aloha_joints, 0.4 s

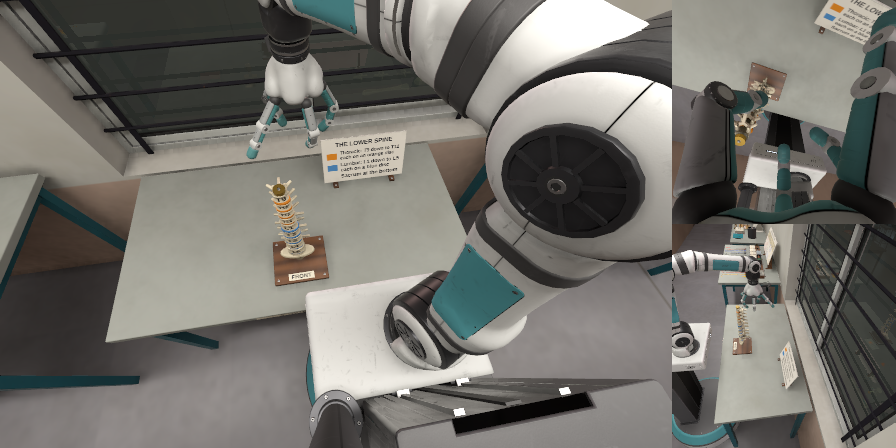R joints -24 -2 104 0 78 150, 456 177 454, 0 0 -100, -59 -81 0, 70, tips 0 -43 145, 113 -37 129, 25 35 145, -25 35 145, -113 -37 129. Torso joints 653. Base. Camera 6 177 861, 47 -8 -88, -16 -99 0
[-0.415, -0.028, 1.812, 0.006, 1.356, 2.612, 0.44, 0.000, -0.043, 0.145, 0.113, -0.037, 0.129, 0.025, 0.035, 0.145, -0.025, 0.035, 0.145, -0.113, -0.037, 0.129, 0.653, 0.000, 0.000, 0.000]

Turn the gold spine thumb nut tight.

[-0.401, -0.016, 1.798, 0.001, 1.355, 2.600, 0.44, 0.000, -0.043, 0.145, 0.112, -0.037, 0.129, 0.025, 0.034, 0.145, -0.025, 0.035, 0.145, -0.112, -0.037, 0.129, 0.653, 0.000, 0.000, 0.000]
